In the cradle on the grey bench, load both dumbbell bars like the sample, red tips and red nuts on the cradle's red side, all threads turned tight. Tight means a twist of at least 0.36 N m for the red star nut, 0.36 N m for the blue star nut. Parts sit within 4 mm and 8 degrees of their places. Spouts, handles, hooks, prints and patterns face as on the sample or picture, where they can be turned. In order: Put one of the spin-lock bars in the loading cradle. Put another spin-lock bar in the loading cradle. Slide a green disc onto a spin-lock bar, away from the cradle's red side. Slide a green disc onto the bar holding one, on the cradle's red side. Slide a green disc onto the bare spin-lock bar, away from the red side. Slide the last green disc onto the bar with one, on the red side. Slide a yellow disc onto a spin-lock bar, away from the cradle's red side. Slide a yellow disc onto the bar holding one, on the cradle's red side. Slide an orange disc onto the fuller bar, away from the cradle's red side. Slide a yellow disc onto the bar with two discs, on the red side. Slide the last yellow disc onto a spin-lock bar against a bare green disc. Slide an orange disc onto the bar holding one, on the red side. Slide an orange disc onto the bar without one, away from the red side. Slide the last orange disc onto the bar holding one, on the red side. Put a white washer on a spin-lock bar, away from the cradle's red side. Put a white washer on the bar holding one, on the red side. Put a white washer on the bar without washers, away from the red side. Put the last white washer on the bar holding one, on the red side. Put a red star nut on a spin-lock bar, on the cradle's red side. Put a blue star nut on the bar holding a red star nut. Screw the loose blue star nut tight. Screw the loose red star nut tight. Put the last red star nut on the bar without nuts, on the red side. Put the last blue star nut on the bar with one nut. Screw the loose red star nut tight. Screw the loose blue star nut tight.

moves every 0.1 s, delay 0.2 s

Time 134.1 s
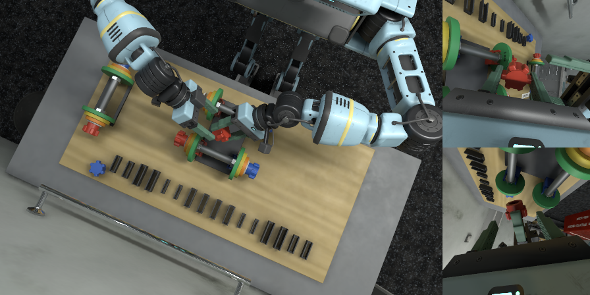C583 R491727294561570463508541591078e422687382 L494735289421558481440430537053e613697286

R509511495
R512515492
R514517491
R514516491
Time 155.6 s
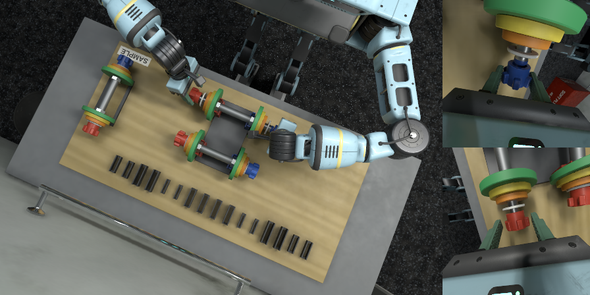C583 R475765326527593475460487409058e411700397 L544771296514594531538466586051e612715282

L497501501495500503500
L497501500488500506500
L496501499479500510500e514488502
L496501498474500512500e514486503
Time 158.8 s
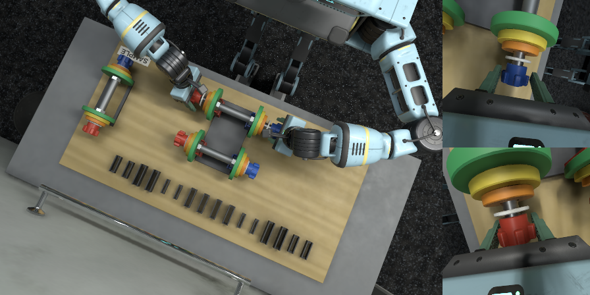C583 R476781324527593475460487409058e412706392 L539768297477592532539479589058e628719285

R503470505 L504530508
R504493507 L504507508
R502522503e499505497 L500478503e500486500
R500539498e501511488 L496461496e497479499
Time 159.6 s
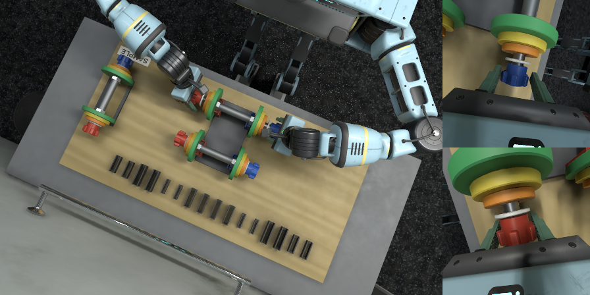C583 R476780323527593475460487409058e412705391 L538768297477592532539479590058e628719285

R504469505 L503529508
R505494508 L504506509
R502522504e500504497 L501478503e503486501
R499539498 L497462495e496480499
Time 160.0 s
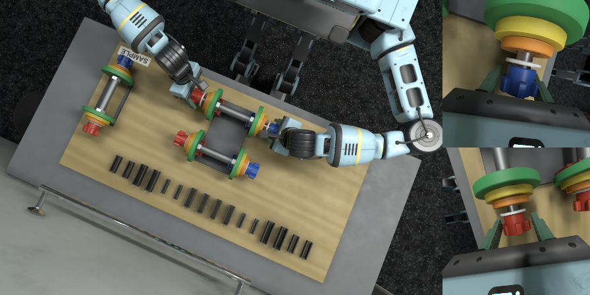C583 R477770325527593475460487409058e412702394 L539779299477592532539479589058e629724285

R497530494 L495471492e495485499
R497507492 L495495491e495498499
R499478495 L498522497e497511499
R502461501 L502540505e501518500
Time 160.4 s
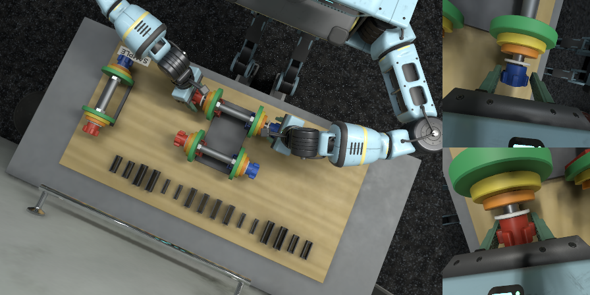C583 R477780324527593475460487409058e412705391 L538768298477592532539479589058e628718285

R504470505 L504529508
R504493507 L503505509
R502522504 L500479503
R499539498 L497462496
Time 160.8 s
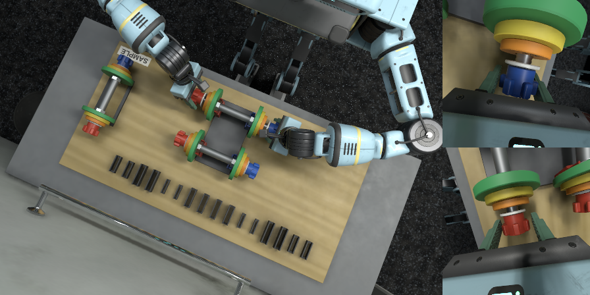C583 R478770325527593475460487409058e412701394 L539779300476592532539479589058e629723285

R498530494 L495472492
R497506491 L495494491
R499478495 L498521497e497507499
R501460501e501481509 L502538505e502514500
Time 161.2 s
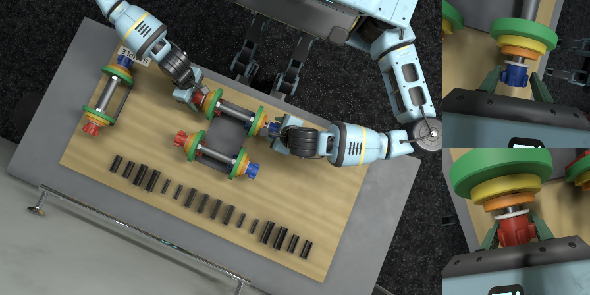C583 R477781323527593475460487409058e412706390 L537769298477592532539479589058e627719284

R503470505 L504529508
R504494507 L504506508
R502522504 L500479503
R499538498 L496461495
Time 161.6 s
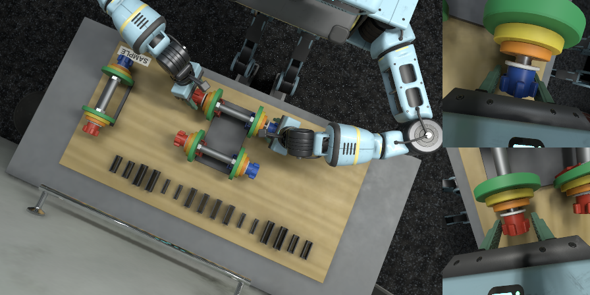C583 R478770324527593475460487409058e412701393 L538779300477592532539479589058e628723285

R498530494 L495471492
R497506491 L495495491
R499478495e502487502 L498522497e497508499
R501460501 L502539505e500513500
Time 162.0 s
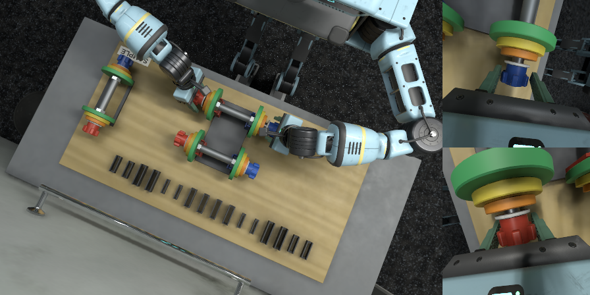C583 R478781323527593475460487409058e413706389 L537768298477592532539479590058e626719284

R502469503 L504529508e503510501
R501489502 L504505509e506503502
R501498502 L500478503e503491501
L497463495e496484499
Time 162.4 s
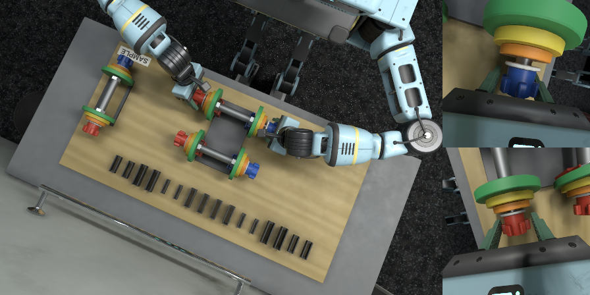C583 R479770324527593475460487409058e413700392 L538779300477592532539479589058e628723285

L495472492e493488498
L495494491e495497499
L498522497e498509500
L501539505e500516500
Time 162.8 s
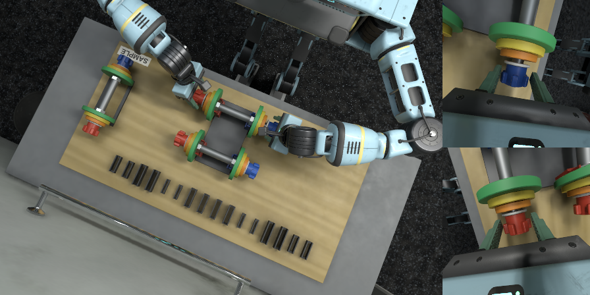C583 R479769324527593475460487409058e413700392 L536768298477592532539479590058e626718284

L503531509e502514500
L504505509
L501477503
L498461496
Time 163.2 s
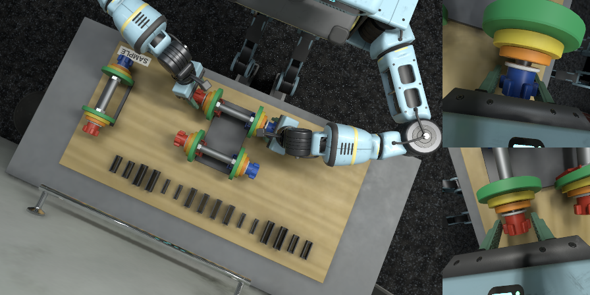C583 R479769324527593475460487409058e413700392 L537779301477592532539479589058e627723284

L497472494
L498491496
L498499497
hold
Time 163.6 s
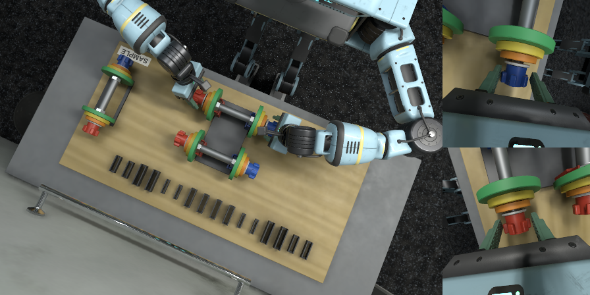C583 R479769324527593475460487409058e413700392 L536768299477592532539479589058e626718284

hold
hold
R501500503 L500501498
R501504504500499501500 L499505496499499500500
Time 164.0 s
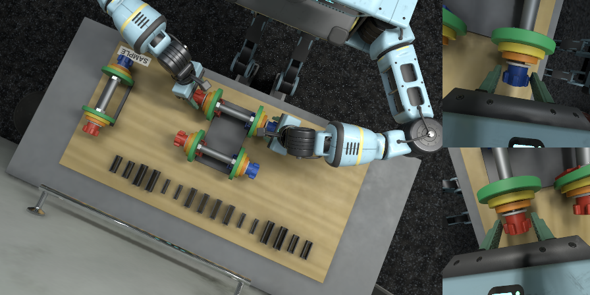C583 R479769324527593475460487409058e413700392 L536768298477592532539479589058e626719284

R500518502 L500522501e500507500
R499531498 L502537507e502515501
R497523492 L504528509e504510501
R496506490 L504505510e505501501
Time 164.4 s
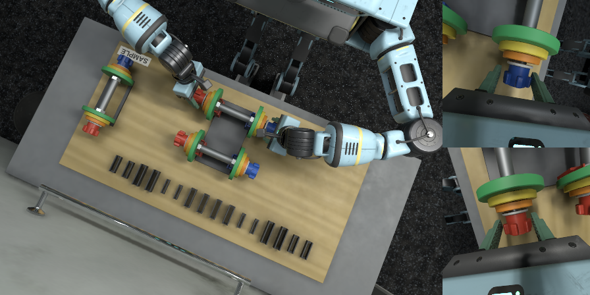C583 R479774324526593474461486409058e413703391 L536774299476592531539480590058e626722284

R498482496 L502478504e501490500
R501467500 L497462496e499483500
R503476505 L496472493e495488499
R503494507 L496494492e495497499
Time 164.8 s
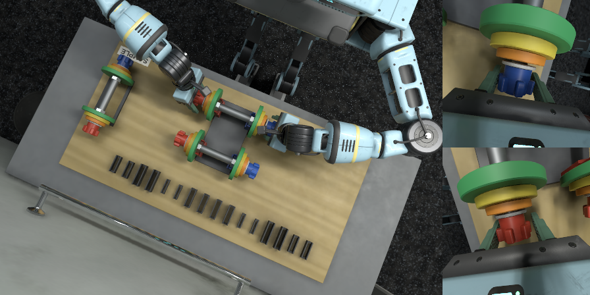C583 R479774323527593476461488409059e413701391 L536773300476592531538480590059e626719284

R502518504 L499522498e497511499
R500529497 L501536505e500516500
R497523493 L504528510
R496503491 L504503511
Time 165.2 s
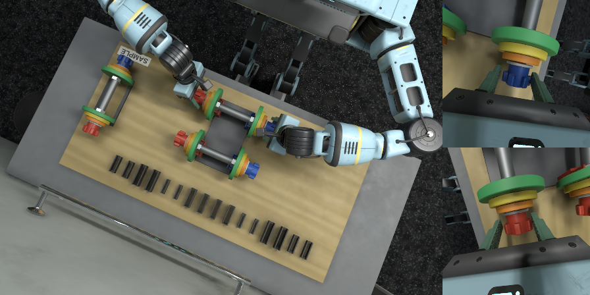C583 R479772325526593475461486409058e413701391 L535772299476592531539480590058e625719284

R498482495 L501478504
R501468500 L497462496
R502475504e499489509 L497471493
R503489507e499493507 L497492492
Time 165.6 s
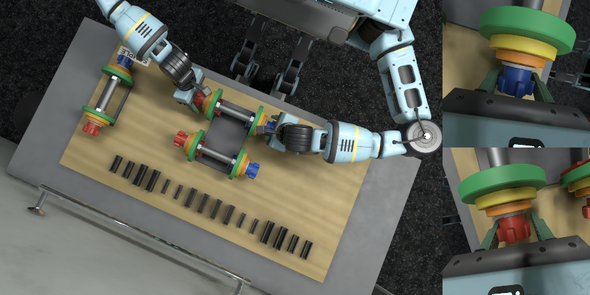C583 R479774323526594476461488409059e413702390 L536773300476592531538480590059e626719284

R502509505e499501501 L498511495
R501522500 L500522502
R500527497 L501525504
R499525497 L503523505
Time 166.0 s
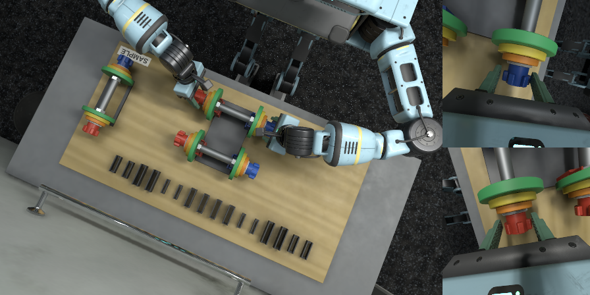C583 R480771324526593474461486409058e413701391 L535770298476592531539480590058e625719284

R499508498 L502506503e503500501
R499490498 L500489501e501491500
R500488499 L500487501
R500494500 L501495501
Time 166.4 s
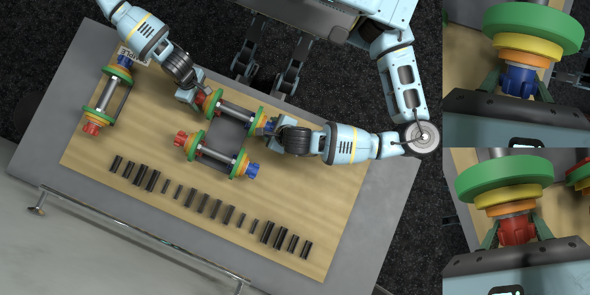C583 R479778323526593475461487409058e413703389 L535777300476592531539480590058e626721284

L500497500
hold
R500500500500500500460 L500499500500500500460
R500500500500500500460 L500500500500500500460
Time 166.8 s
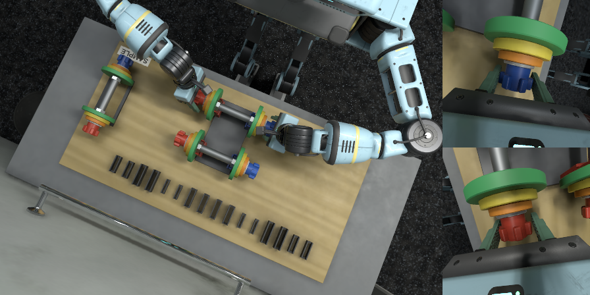C583 R479776323526593475461487409058e413703389 L536775300476592531539480590058e626721284

R500500500500500500460 L500500501500500500460
R500500500500500500490 L500500501500500500490
R500500500501500499490 L500500500499500500490
R500500501505500498490 L499500499495500502490
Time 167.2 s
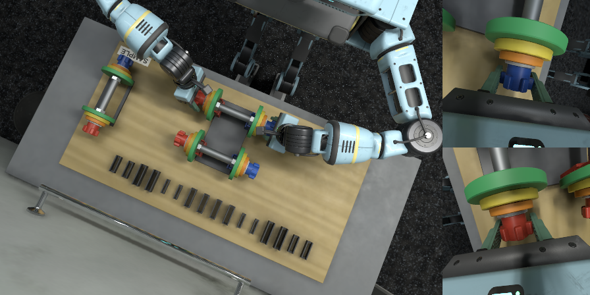C583 R479776323526593475461487409053e413703389 L536775300476592531538480590054e626721284

R501500502509500496500 L499500498491500504500
R501500502511500494500 L499500498490500505500
R501500502511500494500 L499500499491500504500
R501499502509500496500 L499500499493500503500
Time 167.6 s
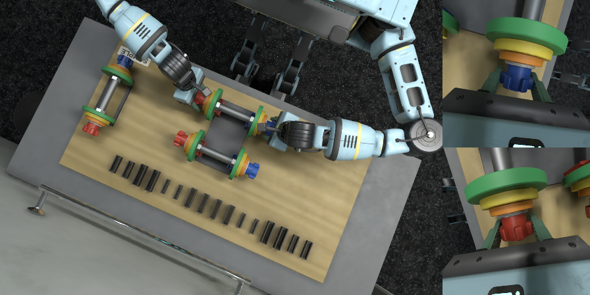C583 R479776324530594483461496408054e413704388 L535775299472594522539490592054e627720285

hold
hold
R501497501506501497500
R501497502509501495500e504499492
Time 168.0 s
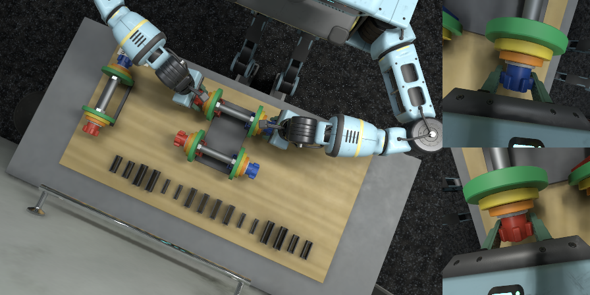C583 R480776324532594489461503408053e414704387 L535775299471594518539494592054e628720285

R501497501507500496500
hold
R500499500501500500500
hold
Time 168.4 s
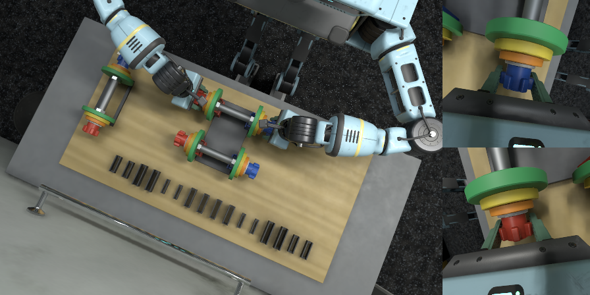C583 R480776325537593498461513409052e415704385 L535775299471594517539495592054e628720285

R500500500501500500500
R500500501505500498490
R501499502510500496500
R501499503513500495500
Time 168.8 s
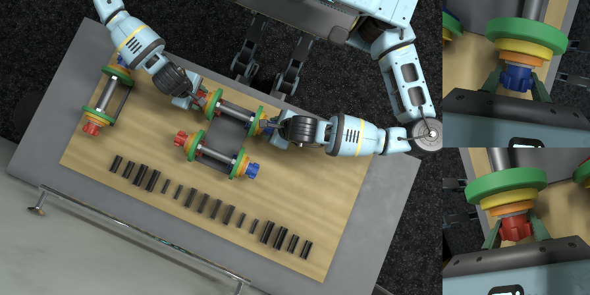C583 R480776325537593500461515409051e415704384 L535775299471594518539494592054e628720285

R501499503514500494500
hold
R501500502508500497500
hold
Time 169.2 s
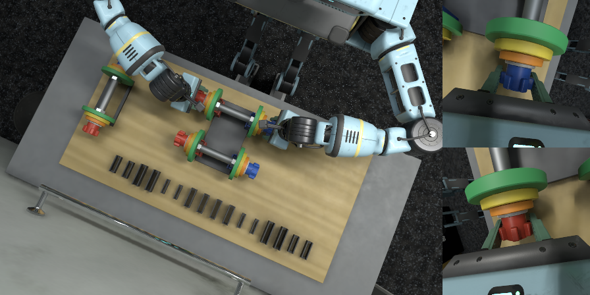C583 R480775325541591509462526411051e415705382 L535775299471594519539494592054e628720285

hold
R501500501506500498513 L499500500497500502510
hold
hold
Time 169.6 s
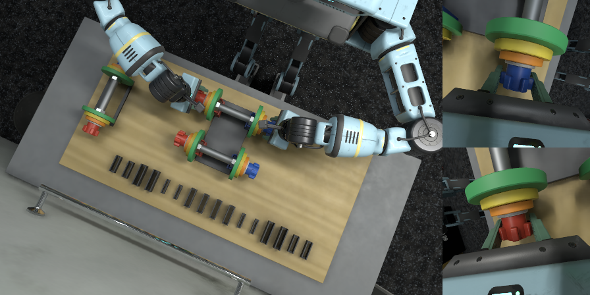C583 R480775326541590510462527412051e416706382 L535775299471594519540494592063e628720285

hold
R498497501502500499500 L502496498
R494489499 L504488497
R490479497 L507478496499500500500
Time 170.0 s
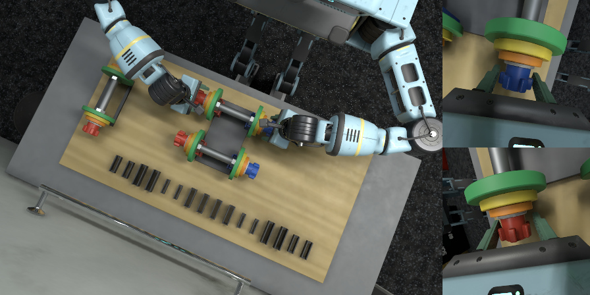C583 R480775326543589514462531413064e416706380 L535774299470594517539496592064e629719285

R485469496 L510468494e511482504
R481462497 L513461489
R478458500e499484513 L514457482
R476457501e499484514 L514458478
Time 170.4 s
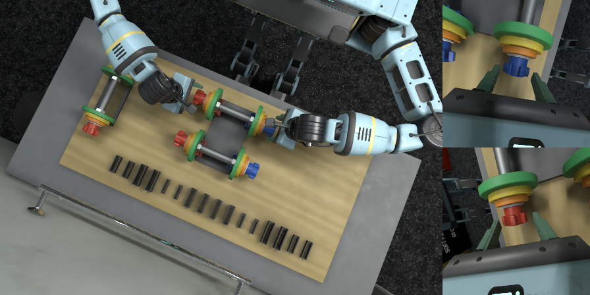C583 R474762324543589514463532413064e415702384 L540761296470594516539497592064e633713287

R475456502e500485512 L514457476
R479463502 L512464480
R485476502 L509477486
R491487501 L505488492
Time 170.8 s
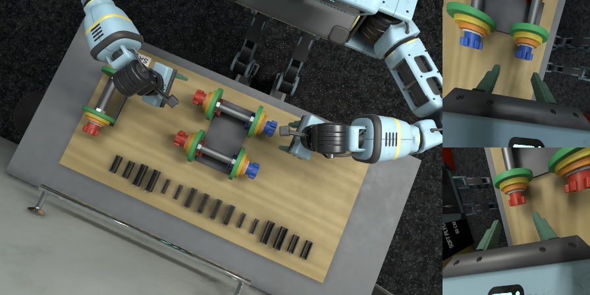C583 R463744325543589514463531413064e415696390 L546743287470594516540497592064e637707289

R496495500 L502496496
L501499499
L500500500
hold
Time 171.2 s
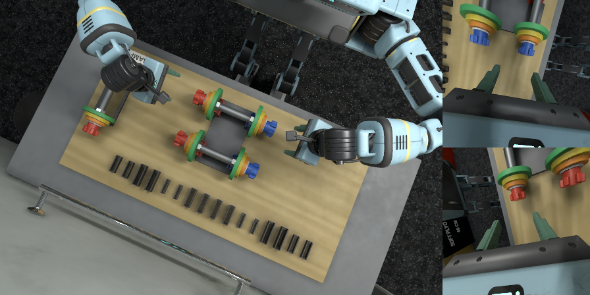C583 R461740325543589514463532413064e415695391 L547739284470594516540497592064e638706289

hold
hold
hold
hold
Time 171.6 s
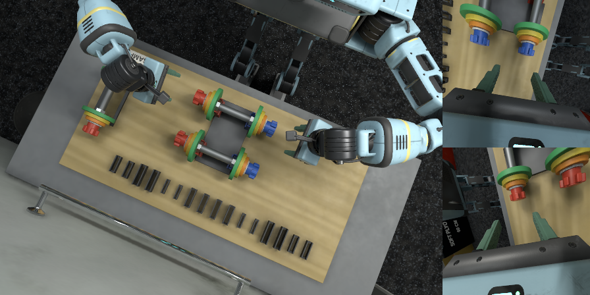C583 R461740325543589514463532413064e415695391 L547739284470594516540497592064e637706289

hold
hold
hold
hold
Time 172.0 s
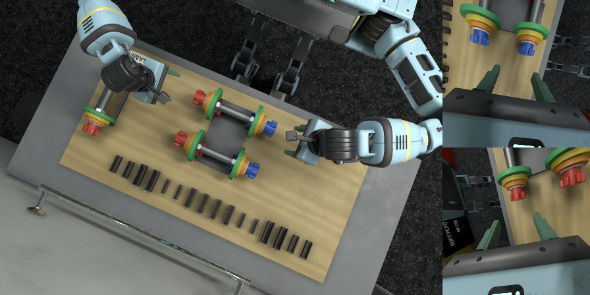C583 R461740325543589514463532413064e415695391 L547740285470594516540497592064e637706289

done
